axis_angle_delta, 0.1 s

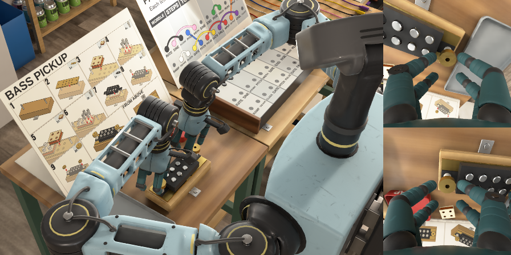R 412 -75 77, 10 1 -99, -11 99 0, 30, tips 19 -23 131, 19 23 131, -19 23 131, -19 -23 131. L 409 66 76, 7 3 -100, -41 91 0, 30, tips 19 23 131, 19 -23 131, -19 -23 131, -19 23 131. Base. Camera -73 584 1016, 40 -55 -73, -80 -60 1

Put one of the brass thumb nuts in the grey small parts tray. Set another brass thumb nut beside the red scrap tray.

right position: 0.0 -0.1 0.0; rotation: -0.07 0.12 -0.99 2.2; gripper: 3.0; thumb: 0.0 0.0 0.0; index: 0.0 0.0 0.0; middle: 0.0 -0.1 0.0; ring: 0.0 0.0 0.0
left position: 0.0 -0.1 0.0; rotation: 0.04 -0.02 -1.00 2.2; gripper: 3.0; thumb: 0.0 0.0 0.0; index: 0.0 0.0 0.0; middle: 0.0 0.0 0.0; ring: 0.0 0.0 0.0
base: 0.0 0.0 0.0
